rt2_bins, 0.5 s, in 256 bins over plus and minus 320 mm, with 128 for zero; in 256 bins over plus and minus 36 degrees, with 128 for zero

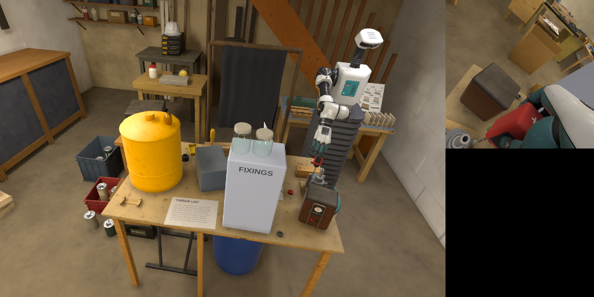R 717 -222 318, 0 -4 -100, 100 -7 1, 34, tips 24 23 124, 20 73 126, 4 71 125, -12 63 120, -28 68 109. Base. Camera 1838 -522 1038, -80 -15 -57, -22 97 5

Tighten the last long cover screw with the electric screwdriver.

0 128 129 122 128 129 128 205 128 128 128 128 128 128 128 128 128 128 128 128 128 128 128 128 128 128
